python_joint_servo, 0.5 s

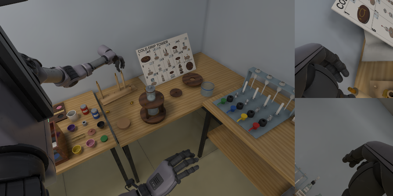R joints -35 12 138 146 8 -149, 399 -185 339, 87 -8 -49, 50 20 84, 96, tips 15 -12 123, 26 105 124, 5 106 125, -16 106 122, -40 102 103. L joints 21 44 57 28 -51 22, 497 712 205, 0 0 -100, -77 -64 0, 33, tips 15 -23 125, 23 -72 125, 5 -70 125, -11 -40 66, -27 -38 59. Torso joints 548. Base. Camera 218 -385 925, 28 67 -69, 88 -47 -10
right.servo_j([-0.610, 0.209, 2.410, 2.540, 0.142, -2.597])
right.gripper.move(0.096)
right.move_thumb(0.015, -0.012, 0.123)
right.move_index(0.026, 0.105, 0.124)
right.move_middle(0.005, 0.106, 0.125)
right.move_ring(-0.016, 0.106, 0.122)
right.move_little(-0.040, 0.102, 0.103)
left.servo_j([0.360, 0.776, 0.989, 0.490, -0.891, 0.389])
left.gripper.move(0.033)
left.move_thumb(0.015, -0.023, 0.125)
left.move_index(0.023, -0.072, 0.125)
left.move_middle(0.005, -0.070, 0.125)
left.move_ring(-0.011, -0.040, 0.066)
left.move_little(-0.027, -0.038, 0.059)
torso.move(0.548)
base.move(0.000, 0.000, 0.000)

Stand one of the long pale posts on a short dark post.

right.servo_j([-0.610, 0.209, 2.409, 2.542, 0.141, -2.599])
left.servo_j([0.447, 0.698, 0.762, 0.455, -0.742, 0.295])
left.gripper.move(0.026)
left.move_thumb(0.015, -0.027, 0.125)
left.move_index(0.023, -0.068, 0.125)
left.move_middle(0.005, -0.067, 0.125)
left.move_ring(-0.012, -0.041, 0.065)
